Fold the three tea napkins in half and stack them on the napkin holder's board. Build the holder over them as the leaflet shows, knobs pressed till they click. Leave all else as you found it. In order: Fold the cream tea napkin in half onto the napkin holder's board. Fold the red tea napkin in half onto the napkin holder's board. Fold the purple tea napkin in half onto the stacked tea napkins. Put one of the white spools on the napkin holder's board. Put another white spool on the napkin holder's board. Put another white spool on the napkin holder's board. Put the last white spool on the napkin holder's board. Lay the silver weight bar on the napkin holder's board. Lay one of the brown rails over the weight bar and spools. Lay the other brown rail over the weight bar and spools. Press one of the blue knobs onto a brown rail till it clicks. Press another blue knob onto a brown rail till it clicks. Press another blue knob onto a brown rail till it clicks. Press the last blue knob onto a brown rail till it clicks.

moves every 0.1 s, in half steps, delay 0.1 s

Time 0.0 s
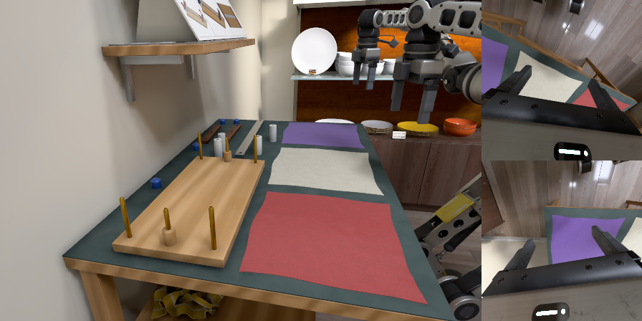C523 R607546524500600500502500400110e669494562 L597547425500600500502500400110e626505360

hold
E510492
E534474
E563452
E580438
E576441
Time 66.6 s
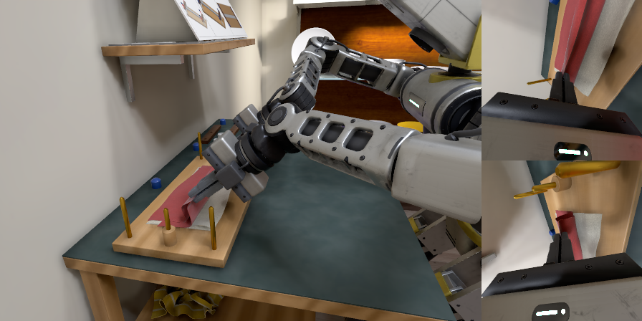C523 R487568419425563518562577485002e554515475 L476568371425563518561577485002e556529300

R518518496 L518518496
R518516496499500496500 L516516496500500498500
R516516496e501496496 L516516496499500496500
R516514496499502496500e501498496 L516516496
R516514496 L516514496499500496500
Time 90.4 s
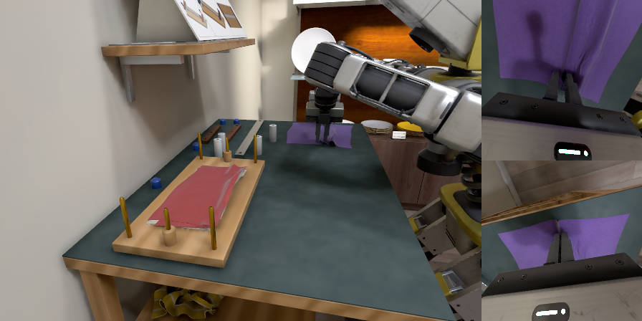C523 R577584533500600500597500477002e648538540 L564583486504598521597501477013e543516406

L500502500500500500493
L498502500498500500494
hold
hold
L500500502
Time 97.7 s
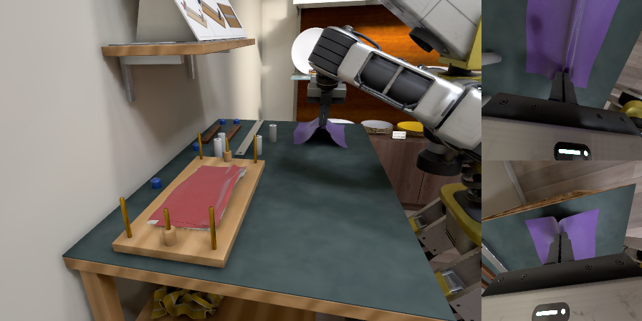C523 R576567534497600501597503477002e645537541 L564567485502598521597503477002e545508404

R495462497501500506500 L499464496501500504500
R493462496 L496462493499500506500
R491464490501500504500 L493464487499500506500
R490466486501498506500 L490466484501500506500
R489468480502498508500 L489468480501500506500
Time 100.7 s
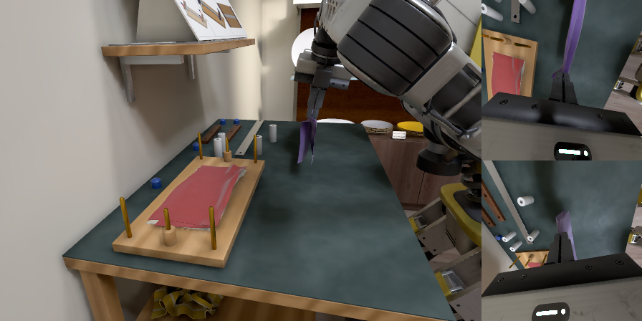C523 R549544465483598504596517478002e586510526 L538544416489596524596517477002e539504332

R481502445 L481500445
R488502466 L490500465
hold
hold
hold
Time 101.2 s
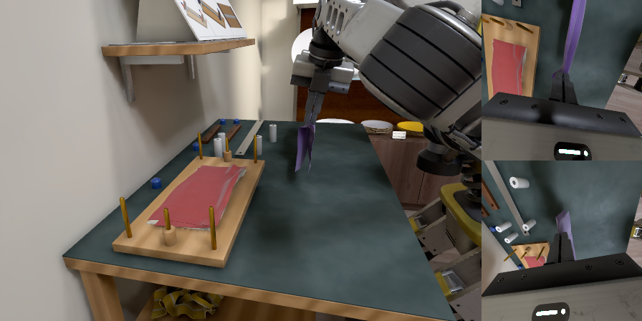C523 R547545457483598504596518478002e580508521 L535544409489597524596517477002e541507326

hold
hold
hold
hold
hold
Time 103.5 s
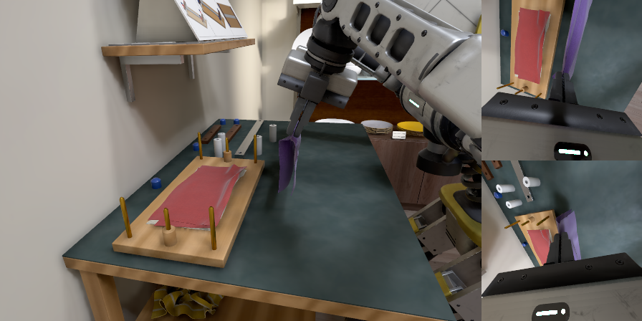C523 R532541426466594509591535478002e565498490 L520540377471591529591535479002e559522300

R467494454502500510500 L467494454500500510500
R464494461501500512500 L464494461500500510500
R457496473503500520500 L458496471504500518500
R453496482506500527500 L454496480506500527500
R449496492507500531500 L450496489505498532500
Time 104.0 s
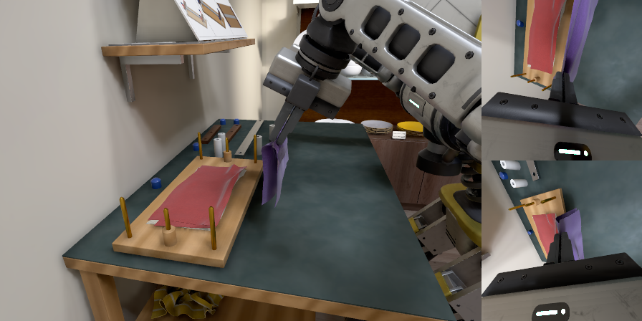C523 R522540416454588511586548480002e563497479 L510539367460586531586548480002e565527295

R446496498507500531500 L448496496506498534500
R444496505507500531500e504492489 L445498503508500533500
R442496508508500533500 L444498505507500531500
R445498509507500531500 L444498507507500529500
R447500510506500527500 L447500509506500527500
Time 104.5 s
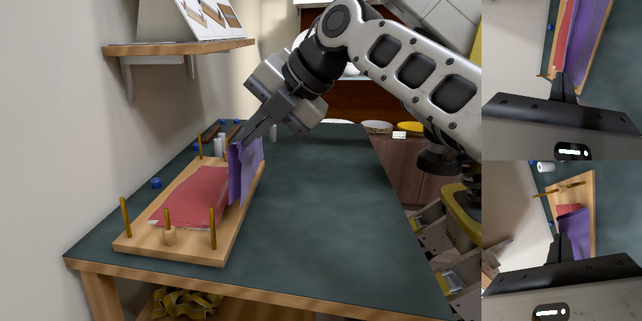C523 R507539416431570516569571484002e563496476 L496538367437569536568571484002e568531293

R449502510505500521500 L448502508506500523500
R449502512504500518500 L451502510504500518500
R450504514504500516500 L451504512504500516500
R452504513503502514500 L453504511503498514500e485494508
R454504513503502514500 L455504509503498514500e487490507
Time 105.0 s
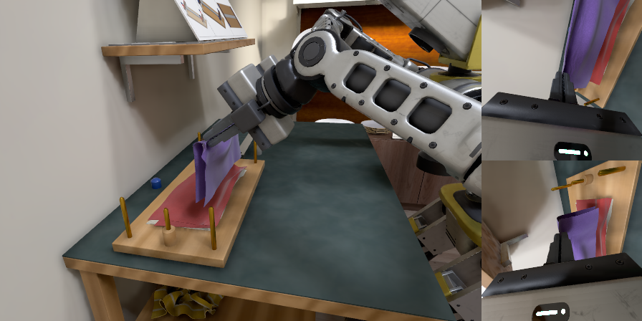C523 R494540418420557519555582487002e561499475 L482539369426555539554583487002e565531295

R456506513503500514500 L455502511503500514500e483498508
R456506513503500514500 L457504510503500512500e480500511
R458506512502500510500 L459506510502500510500
R460506514501500506500 L461506509502500508500
R460508514e495510495 L461508509
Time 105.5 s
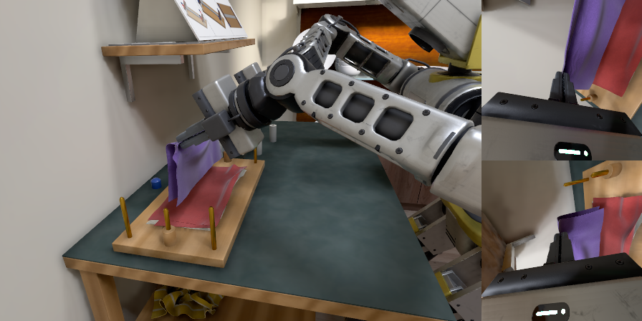C523 R482541421414548520546588489002e559502474 L471540372421546540545588489002e560531297

R462508511500502502500 L463506509
R463506511 L465506506
R463506511500500502500 L465506506
R463506511 L465506508
R465508510 L465506506500498502500
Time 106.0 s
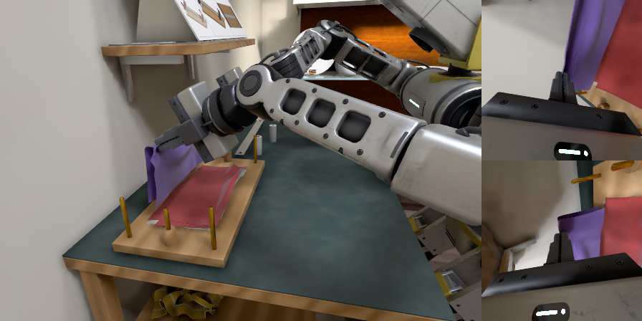C523 R472543423414546520545589489002e557506472 L461542374420545540545589489002e554530302

R466508512 L465506506
R464506513 L465508508500500502500
R465506510 L467506508e481494517
R479504507 L480504503e488494511
R493502504500500502500 Le499494502
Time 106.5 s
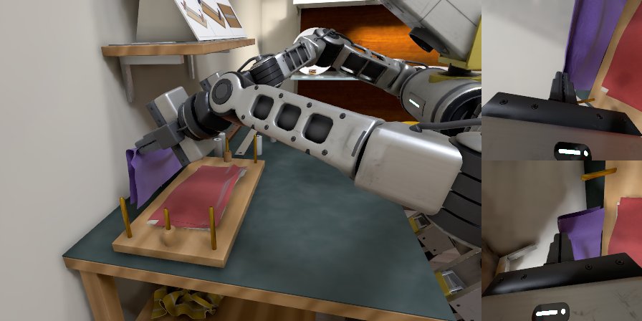C523 R463545425414546520545589489002e555510470 L452544377420544540544589489002e549529306

L500498498
hold
hold
hold
hold
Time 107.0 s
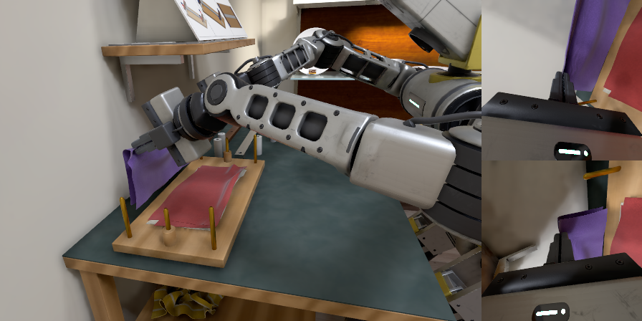C523 R463545425413545520544589490002e555510470 L452544377420544540544589489002e549528306

hold
hold
hold
R502508501500502498500 L501510498
R504516501 L504520499500500498500
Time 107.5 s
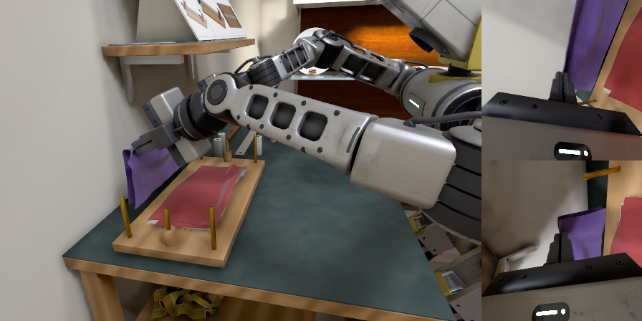C523 R463545426413545520544589490002e555510470 L452544377420544540544589489002e549529306

R504520501499500496500 L504524499499498496500
R504518501499500496500 L502524500499498496500
R504518501499502496500 L502524500499500496500
R504518501 L503524497499500496500
R506520499499500496500 L505524497499500496500
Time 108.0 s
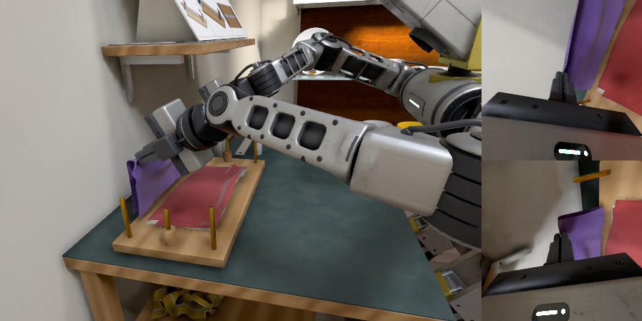C523 R464550425415548520547588488002e555512471 L452550377421547540547588489002e549530306

R508520500499500496500 L508524498499500496500
R510518500499500496500e500498500 L510522498499500496500
R514518499501502496500 L512520497499500496500
R518518496501502496500 L515520494499498496500
R519520495499500496500 L517520494499498494500
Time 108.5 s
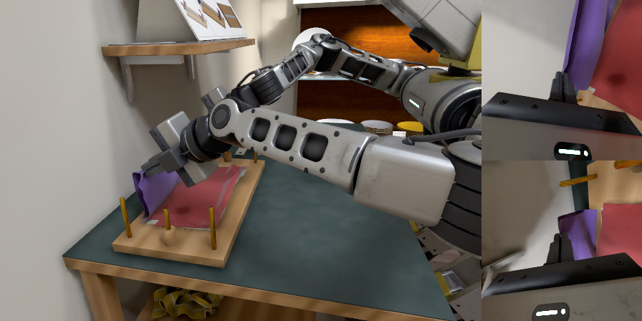C523 R467555425417551520550586488002e554512471 L455556376423550540550586488002e550532305

R520518497499500496500 L519518495499500494500
R522516497499500494500 L521518495499500494500
R523516494499500494500 L521518493
R523516494499500496500 L521516493499500496500
R524516496499502496500 L523514494499500494500
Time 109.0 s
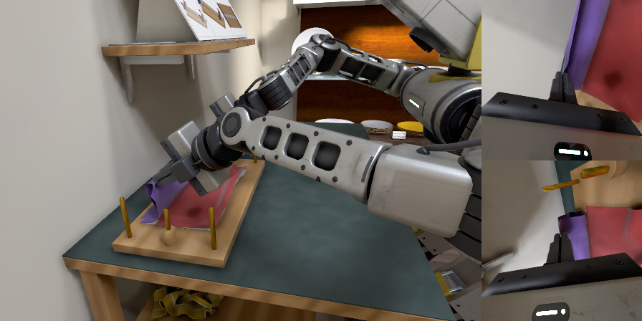C523 R473559423419555519554583487002e554513473 L460560375425553539553584488002e553533302

R526516496499502496500 L523514494
R526514496499500496500 L523514494499500496500
R525514494499500496500 L523514494499500496500
R525514494501500494500 L523514493497500495500
R525514494e501494498 L523514493
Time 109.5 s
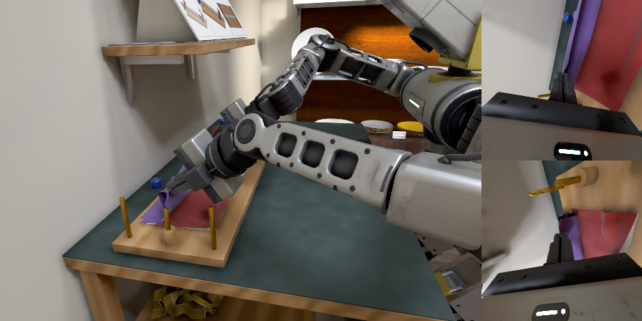C523 R479563422421558519556581486002e554513474 L466564373427556539556582487002e557534300

R526514496499500496500e502492500 L523514494499498496500
R526514496499500496500 L525514494499498494500
R524514496499502494500 L523512494499500494500
R523514494 L521512493499500496500
R523514494499500496500 L521512493499500496500
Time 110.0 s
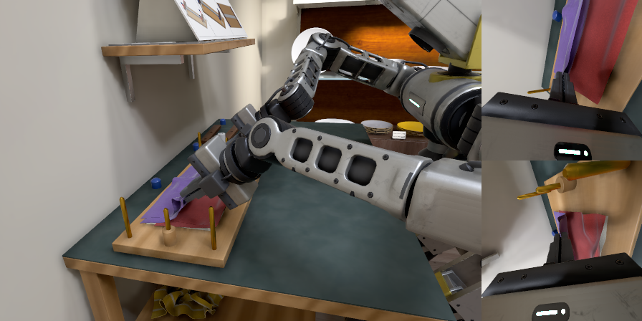C523 R486567420423562519560579485002e555512474 L473567372430560538560579486002e560535297

R521512495499500496500 L521510495499500496500
R521510495499500496500 L519510495497500497500
R521510495499500496500 L519510495497500497500
R520510497499500496500 L518510496499500496500
R518510498 L518508496
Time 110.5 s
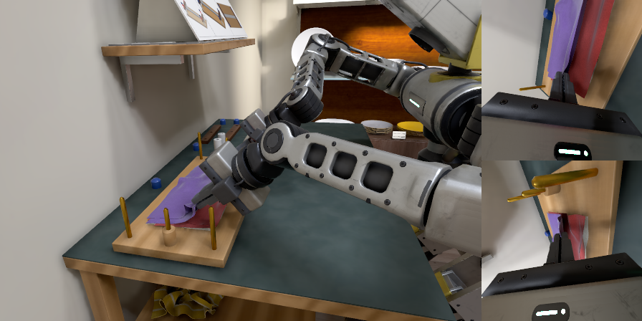C523 R492570419425564518562577485002e555513474 L478570371432563538562577485002e563535296

R518510496501500496500 L517510494500500498500
R518510496 L515510494500500498500
R512506497 L510506498
hold
hold
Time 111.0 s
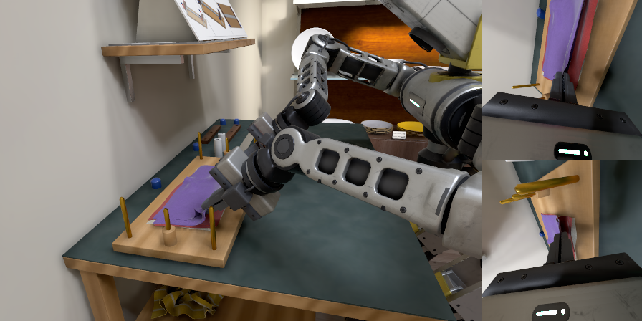C523 R496572418427566518564575485002e554513474 L482572370433564538564576485002e565536294

hold
R498496500500502500511 L498496499500498498511
R494494501500502500516 L496494499500498498516
R494492501 L495492503500500500500
R494492501 L495494503
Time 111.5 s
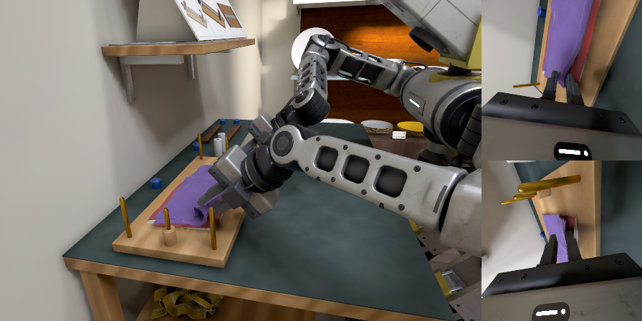C523 R495571418427566518564575484018e554513474 L481571370433564537564575486018e565536295

L496496501
hold
R506496499 L505496497
R512494497 L511494495
R516490496 L513490493
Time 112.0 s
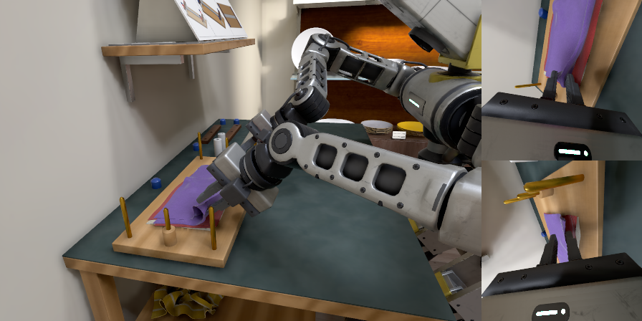C523 R496570418427566518564575484018e555512474 L481570370433564537564575486018e565536294

R516490496 L513490493
R516490496 L515488492
R516488496500500500504e506486499 L517488492500500500504
R519480495e508480500 L518482490
R525474494500498500508e510478500 L524474488500500500507
